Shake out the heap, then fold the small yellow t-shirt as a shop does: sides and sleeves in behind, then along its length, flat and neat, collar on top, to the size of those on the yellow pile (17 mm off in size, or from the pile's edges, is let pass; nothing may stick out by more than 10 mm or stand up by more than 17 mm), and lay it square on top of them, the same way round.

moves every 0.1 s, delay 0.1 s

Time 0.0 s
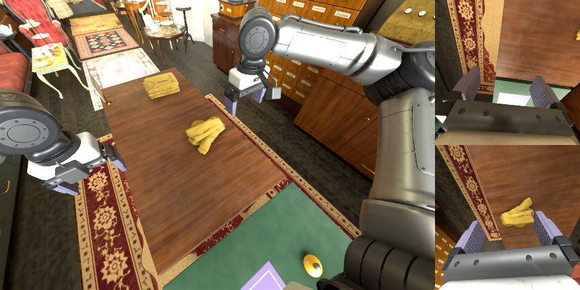C554 R518575342500600500417500444094e596543323 L426585289500600500583500555094e385551220 E466554

hold
B505500500
B518500500
B531500500
B537500500
B531500500
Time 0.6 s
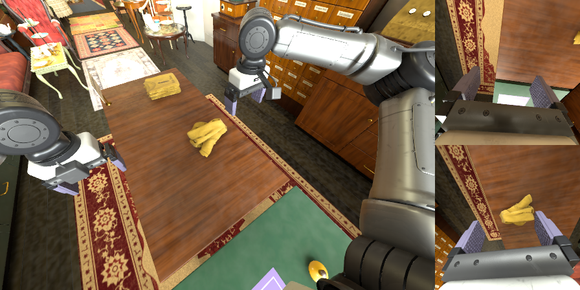C554 R518575342500600500417500444094e597543323 L426584289500600500583500555094e385551220 E466554

B515500498
B502500490
B497500476
B498500459
B500500444
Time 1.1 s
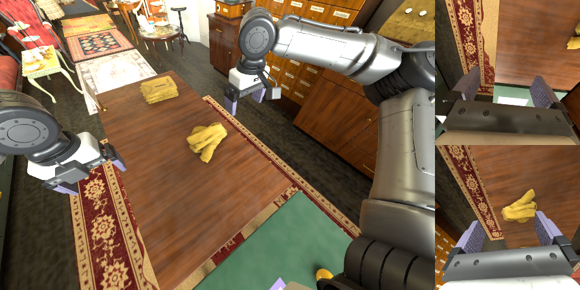C554 R518575342500600500417500444094e596542323 L426585289500600500583500555094e384551220 E466554

B500500434
B500500429
B500500427
B500500429
B500500435
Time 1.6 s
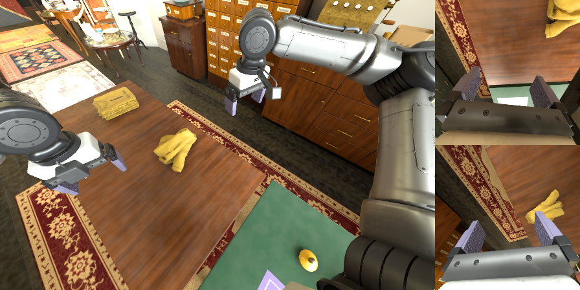C554 R518575342500600500417500445094e597543323 L426585289500600500583500555094e385551220 E466554

B500500447
B501500461
B501500477
hold
hold
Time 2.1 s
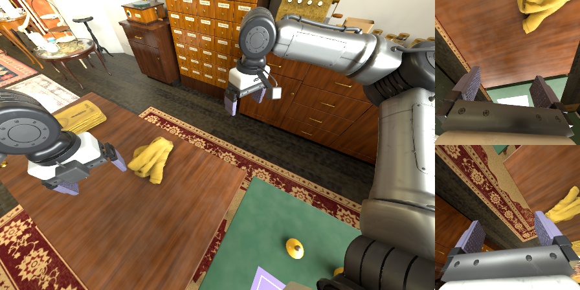C554 R518575342500600500417500444094e596543323 L426584289500600500583500555094e385551220 E466554

hold
hold
hold
E501500
E516499
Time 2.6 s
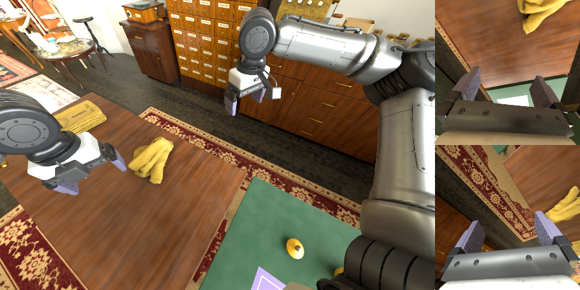C554 R518575342500600500417500445094e596543323 L426584289500600500583500555094e384551220 E466554

E545498
E579496
E606494
E615494
E603494
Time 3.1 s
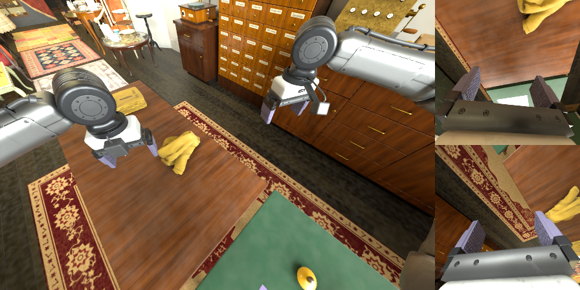C553 R557575326500600500402500479094e623543280 L452585311500600500598500521094e388552262 E488553

E572496
hold
hold
hold
hold
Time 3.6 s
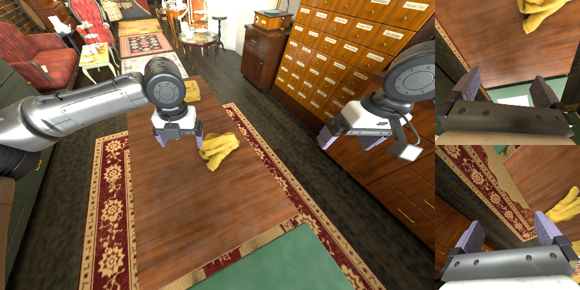C552 R578576308500600500400500504094e630543247 L473585319500600500600500496094e398552288 E502552

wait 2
L506502502500501501460
L513504505501503502460
L521507508501505503460
L527509511502506503500
L533512514502508504460
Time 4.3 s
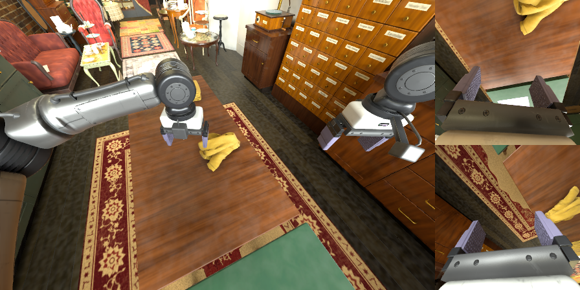C552 R578576308500600500400500504094e630543247 L479587322497600501600503491084e407552292 E502552

L537515515502510505466
L539519515502511506500
L538520515503510506500
L534521515503510506500e543504507
L531522514503511506500
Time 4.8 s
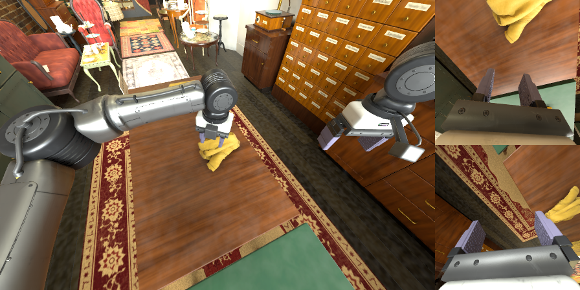C552 R578576308500600500400500504094e630543247 L497596329488599506596513475045e429555297 E502552

L529523513503511506500
L527524512503510505500
L523525511503510505500
L520526509503511506500
L517527508503511506500
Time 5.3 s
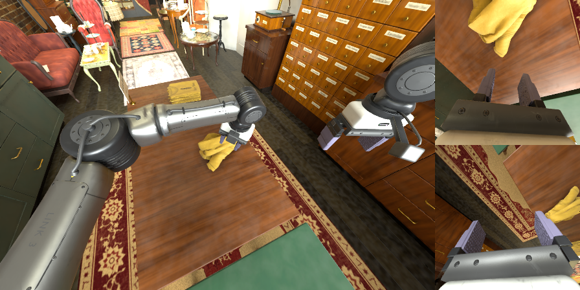C552 R578576308500600500400500504094e630543247 L511608335480597513588524458045e446561298 E502552

L515527507503510506500
L511527506503510506500
L508527506503510506500e515511498
L504530509503510505500e513513499
L501532513502509505500e511515498
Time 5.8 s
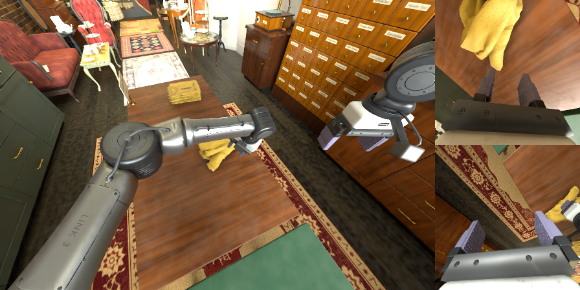C552 R578576308500600500400500504094e630543247 L517622339473593523575535445045e456568297 E502552

L498529515502508504500e510514499
L498525514502507503500e507513499
L497519510502505502500
L497514507501503502500
L498507504
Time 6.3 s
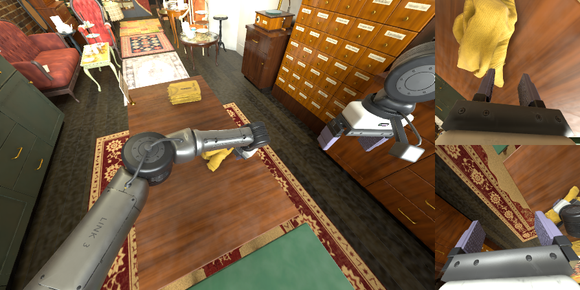C552 R578576308500600500400500504094e630543247 L516636345470591529566542437045e459574296 E502552

hold
hold
hold
L499502501500500500495
L498506502
L496510504
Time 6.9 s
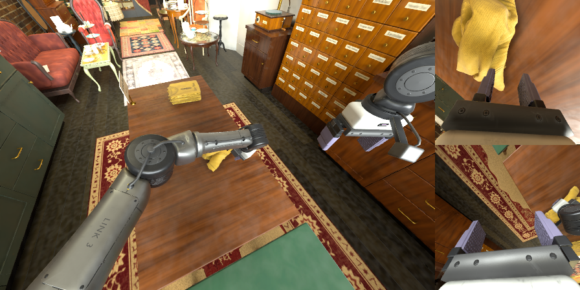C552 R578576308500600500400500504094e630543247 L516638346470591529565542437043e460575296 E502552

L495513505
L494514506500501500500
L494514506
L494514507
L494514507
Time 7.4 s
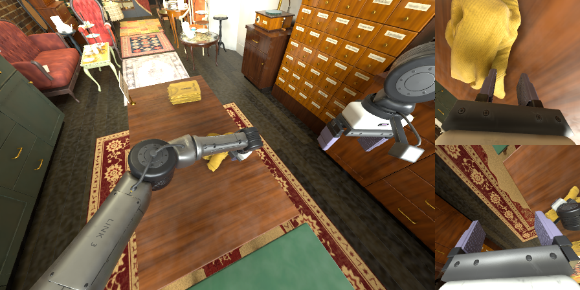C552 R578576308500600500400500504094e630543247 L513645349470591530565542436040e459580296 E502552

L495514506
L495513505
L496511504
L497508504
hold
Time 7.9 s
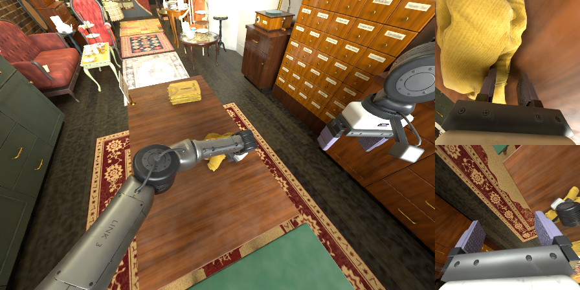C552 R578576308500600500400500504094e630543247 L511651352470591530565542436040e459584296 E502552

L499501501
hold
hold
L500500500
L500500500500500500460
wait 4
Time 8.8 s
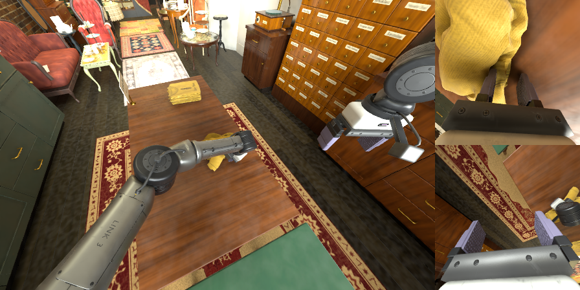C552 R578576308500600500400500504094e630543247 L511651352470591530565542436031e459584296 E502552

hold
hold
hold
hold
hold
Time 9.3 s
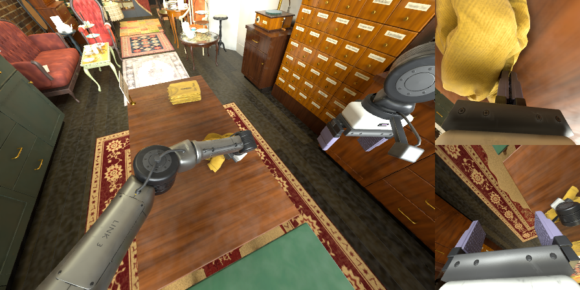C552 R578576308500600500400500504094e630543247 L510651352470591530565542436002e459584296 E502552

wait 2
L499495499
L498489497
L497483495
L495479494e489481504
L494472493
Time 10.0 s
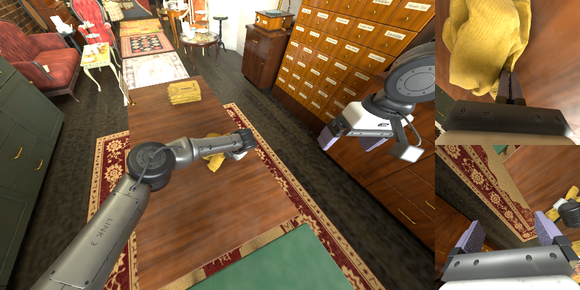C552 R578576308500600500400500504094e630543247 L509645350470591530565542436002e456579297 E502552

L492466492
L490461490
L488458490
L487457490500503498500
L487457490500507495500e469471500
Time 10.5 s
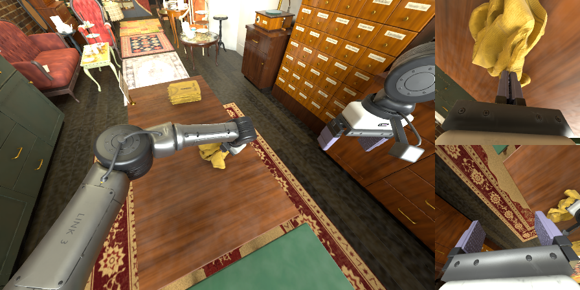C552 R578576308500600500400500504094e630543247 L504625346472591530564542436002e444566299 E502552

L485457490500510493500e461471497
L484458490499511492500e460474495
L483458490499511492500
L484458490500511492500
L483458489500511492500
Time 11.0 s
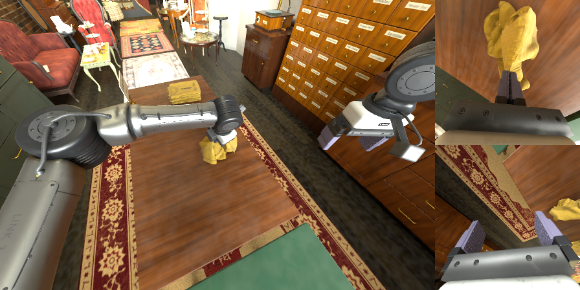C552 R578576308500600500400500504094e630543247 L496603340490594534556533424002e424553296 E502552

L482458489500511491500
L482458490500511491500
L482458491500511492500
L483458491500511492500e470487486
L484457492500511492500e473487486
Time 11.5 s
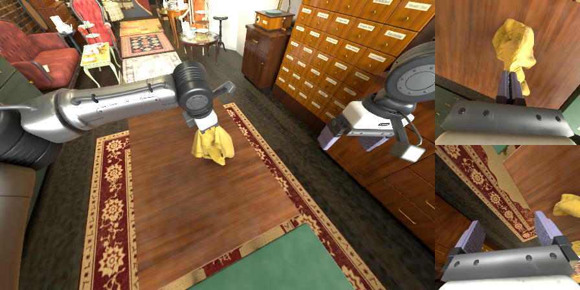C552 R578576308500600500400500504094e630543247 L487581335511593534544526414002e406547290 E502552

L484457492499510492500e477489487
L484457493499509493500
L484457494500509493500
L485456494500509493500
L484456495500509493500
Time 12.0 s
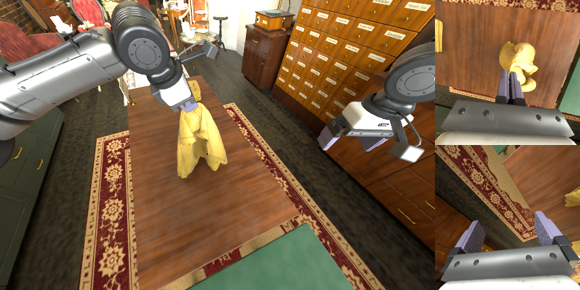C552 R578576308500600500400500504094e630543247 L479559332529591530532521408002e396543284 E502552

L484457496500508494500
L485459496500508494500e492490491
L488464496500507495500e495490492
L490470498500506495500e497492494
L491475499500505496500
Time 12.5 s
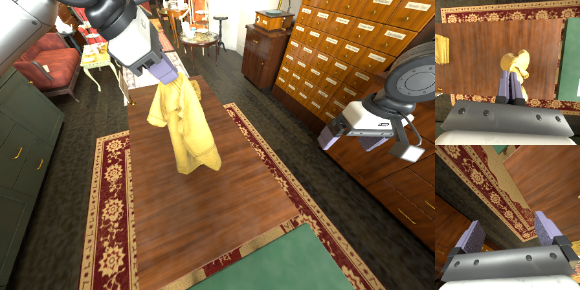C552 R578576308500600500400500504094e630543247 L472539330542587526522518404002e392538280 E502552

L493480499500504497500
L496486499500503498500
L498493499
hold
hold
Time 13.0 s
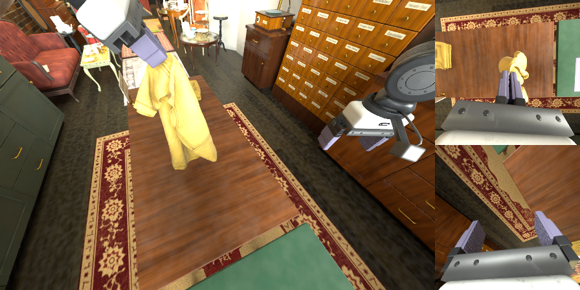C552 R578575308500600500400500504094e630543247 L469533329545586524518517403002e392537279 E502552

hold
hold
hold
hold
hold
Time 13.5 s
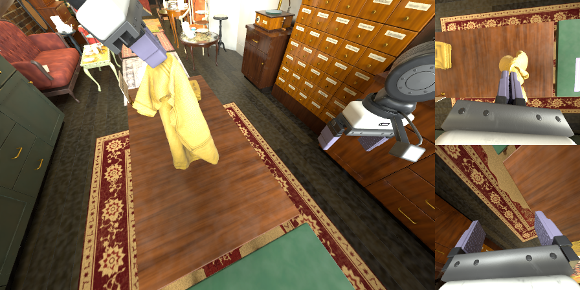C552 R578575308500600500400500504094e630543247 L469533329545586524518517403002e392537279 E502552

hold
hold
hold
hold
hold
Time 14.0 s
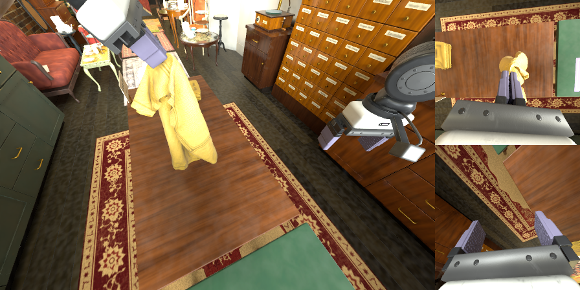C552 R578575308500600500400500504094e630543247 L469533329545586524518517403002e392537279 E502552

hold
hold
hold
hold
hold
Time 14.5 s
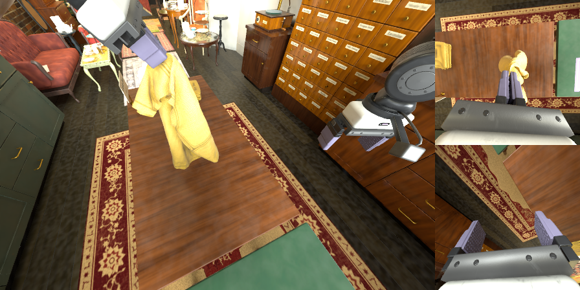C552 R578575308500600500400500504094e630543247 L469533329545586524518517403002e392537279 E502552

hold
hold
hold
hold
hold
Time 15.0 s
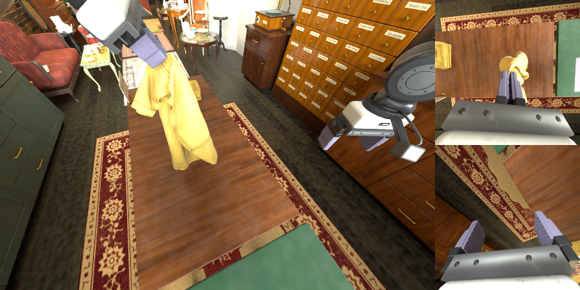C552 R578575308500600500400500504094e630543247 L469533329545586524518517403002e392537279 E502552

hold
hold
hold
hold
hold
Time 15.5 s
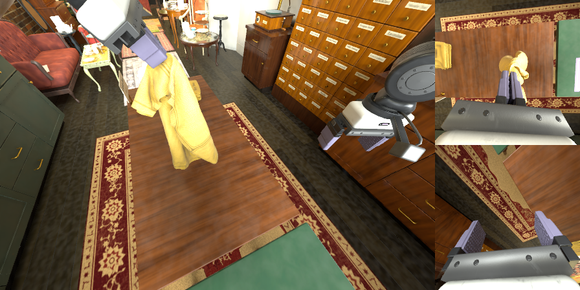C552 R578575308500600500400500504094e630543247 L469533329545586524518517403002e392537279 E502552

hold
hold
hold
hold
hold
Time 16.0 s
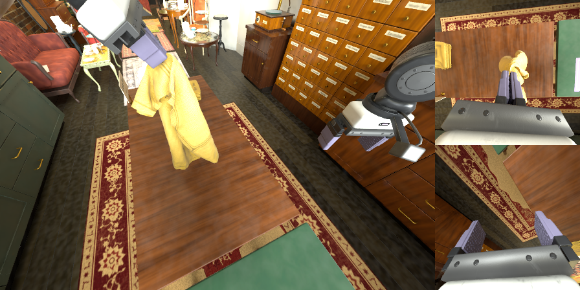C552 R578575308500600500400500504094e630543247 L469533329545586524518517403002e392537279 E502552

hold
hold
hold
hold
hold
hold
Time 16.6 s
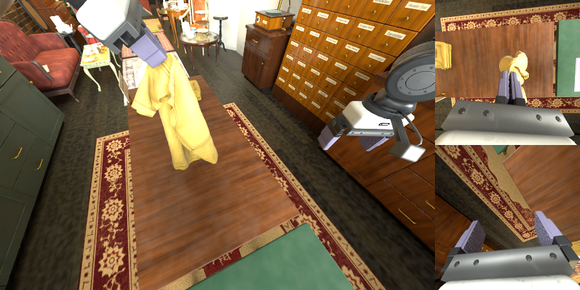C552 R578575308500600500400500504094e630543247 L469533329545586524518517403002e392537279 E502552

hold
R498500501501499501466 L500499500500499500500
R495501501502498501500 L500499500500498499500
R493501502503497502500 L500500500500497499500
R491502502504496503500 L499500501499496499500
R489502503506495503500 L499500501499494500500
R486502503507494504500 L499500500499493499500
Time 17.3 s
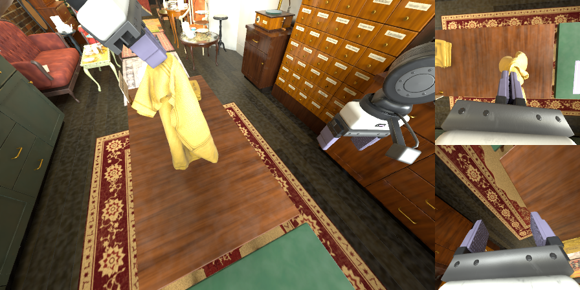C552 R575576309497600505400497499071e630544247 L469533329545586525523516404002e391537279 E502552

R484502504508494505500 L499500500499492499500
R482503504508493505500 L499500500499491499500
R480503504509492505500 L499499500499490499500
R479504505510491506500 L499499500499490498500
R479504505510491506500 L499500500498489498500
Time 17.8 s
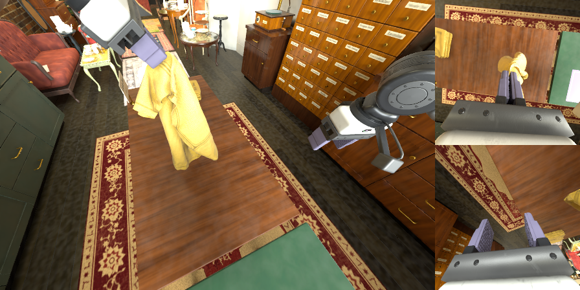C552 R566577311488597519402490485060e631546248 L469532329542585531538514409002e390536278 E502552

R479503505510491506500e500502501 L499500500498489499500
R479503505510491506500 L498500501498489499500
R478503505510491506500 L498499501499490498500
R479503504510492506500 L498500500499490498500
R478503504510492506500 L499500500499489499500e499494496
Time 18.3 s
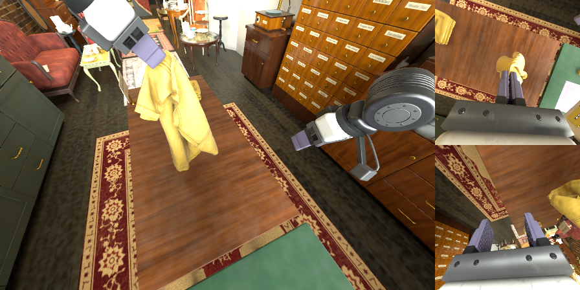C552 R555579314474591532407484468060e631548249 L468533330538585536555510417002e390534276 E502552

R479503504510491506500 L499500500498489499500
R479503505510491506500 L499499500498489499500
R479502505510491506500 L498500500498489498500
R478502504510491506500 L498500500499489498500
R478502504510491506500 L498500500499490499500
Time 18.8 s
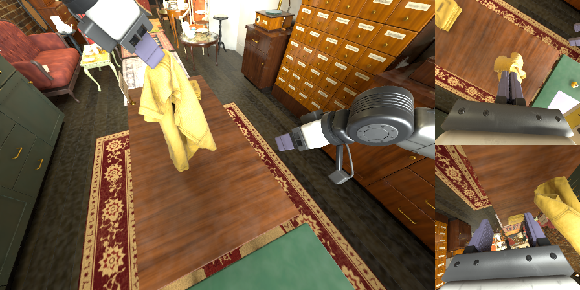C552 R544581316459581542415483451060e630552251 L467533330533585540570506429002e390532275 E502552

R479503504510491506500 L499500500499490499500
R479503504510491506500e498505505 L499500500499489499500
R479503503510491506500 L499500500498489498500
R479502503510491506500 L499500500498490498500
R479502504510492506500 L498500500499490499500
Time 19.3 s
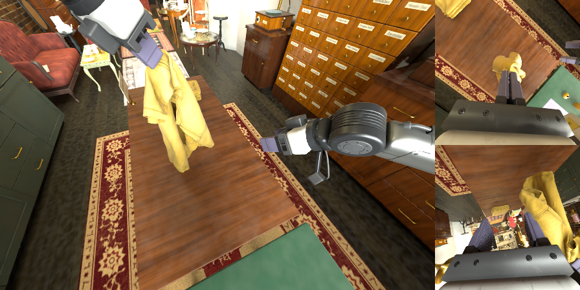C552 R533582318444568548426485435060e629556255 L467533330527586543582503443002e390530275 E502552

R479502504510492506500 L498499500499489499500
R479503503509491506500 L499499500499489499500e502493497
R478502503510491506500 L499500500498489498500
R479502503510491506500 L499500500498489498500
R480502503510492506500 L498500500499490499500
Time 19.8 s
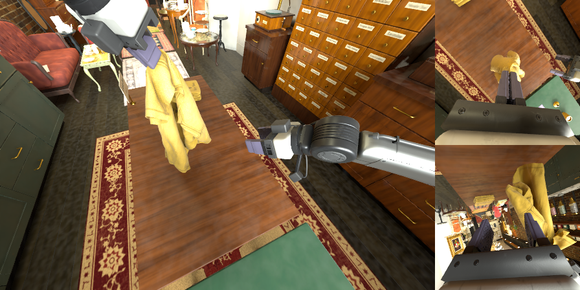C552 R522583320430552549438490422060e626561260 L466533330521586546592499460002e391528274 E502552

R481502503509492506500 L498499500499491499500
R483502502508493505500 L499500500499492499500
R486502502507494504500 L499500500499492499500
R488501502506495503500 L499500500499493499500
R490501502505496503500 L499500500499495499500
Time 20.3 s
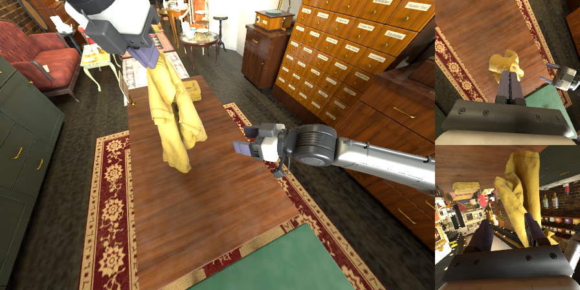C552 R513584321420539546449497414060e623566264 L465533330515587547597497475002e393526273 E502552

R492500501504497503500 L499500500499496499500
R494501500502497502500 L500500499500497500500
L500500499500498500500
R499500500 L500500500
R500500501501500500500
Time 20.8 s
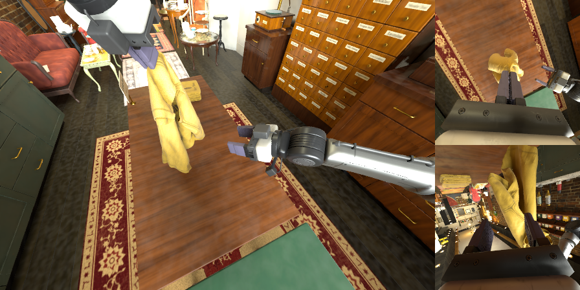C552 R510585322417535543454500411060e622567265 L465533329513587547598496480002e393526273 E502552

hold
R500500500
hold
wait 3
R498499501501499499518
R496499501502498498500e496491503
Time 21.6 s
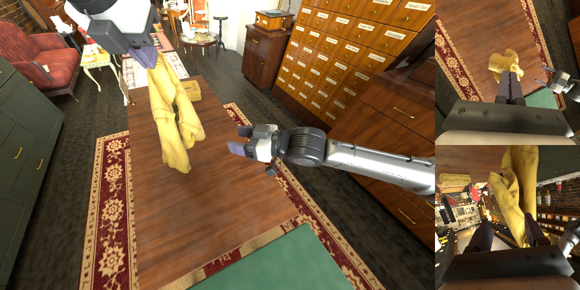C552 R510585322417534544454500411060e622567265 L465533330513587547598496480002e393526273 E502552

R493498502504497496500
R492498503505497495500
R488498504507496494500
R486499505508495493500
R484499507508495492500
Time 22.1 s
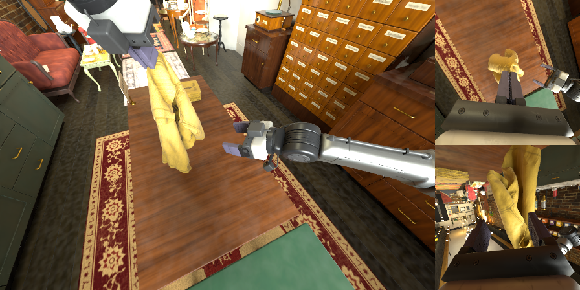C552 R506584323417537542460512409078e617562269 L465533330513587547598496480002e393526273 E502552

R483499507508495492500
R482499507508494493500
R482499508508494493500
R482500509508495493500
R481500509508495493500
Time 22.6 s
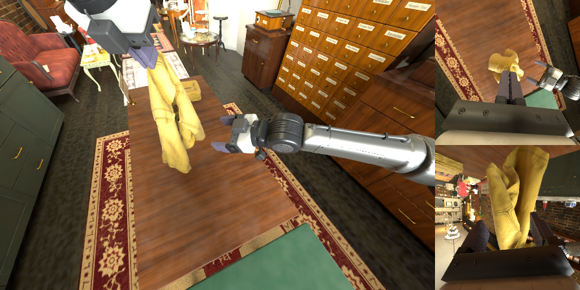C552 R497583327418542539472530409078e608557276 L465533330513587547598496480002e393526273 E502552

R480500508508495493500
R479501509508495493500
R478504510505496495500e476493512
R478506510503498497500
R479509510
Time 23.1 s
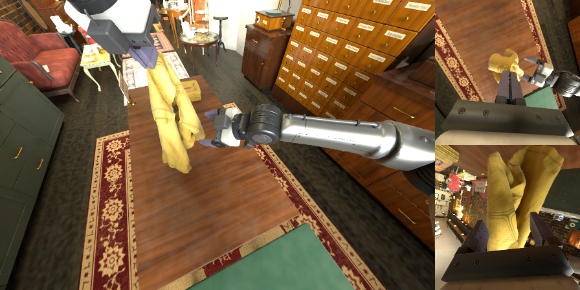C552 R486585332420547538483543411078e596554282 L465533330513587547598496480002e393526273 E502552

R481512509
R484512508
R489508505
R494504503
hold
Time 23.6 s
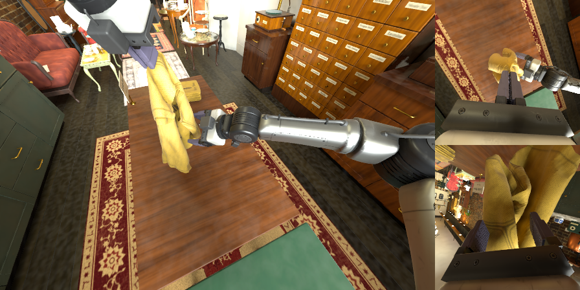C552 R478589336420547538483544412078e589557286 L465533330513587547598496480002e393526273 E502552

hold
hold
hold
hold
hold
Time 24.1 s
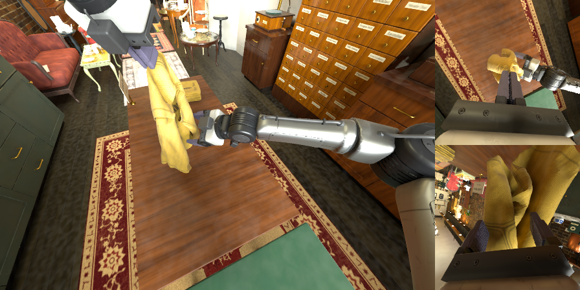C552 R478589336420547538483544412078e589557286 L465533330513587547598496480002e393526273 E502552

hold
hold
hold
hold
hold
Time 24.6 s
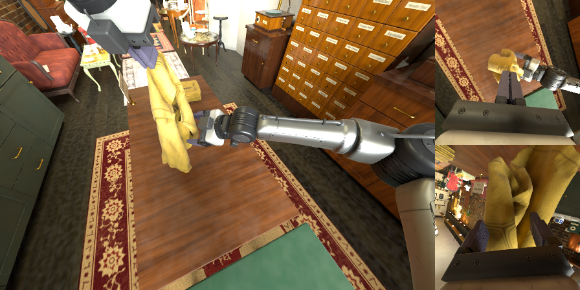C552 R478589336420547538483544412078e589557286 L465533330513587547598496480002e393526273 E502552

hold
hold
hold
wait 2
R500500501500500500460
R501499502500500500460
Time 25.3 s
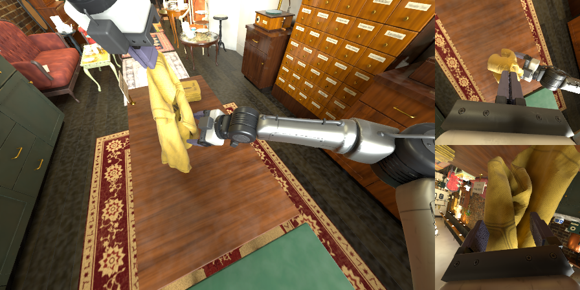C552 R478589336420547538483544412078e589557286 L465533330513587547598496480002e393526273 E502552

R501499502500500500460
R500499502
hold
R500500500500500500460
R500500500500500500460
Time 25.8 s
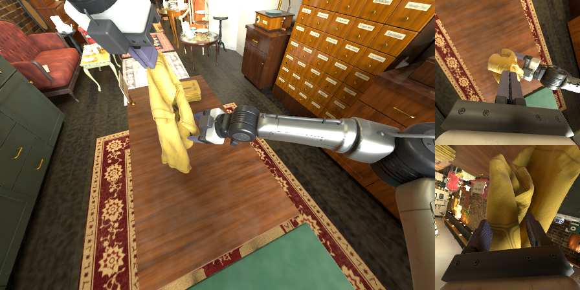C552 R478589337420547538483544412055e589557286 L465533330513587547598496480002e393526273 E502552

R500500500500500500490
R500500500500500500490
R500500500500500500490
R500500500500500500490
R500500500500500500490
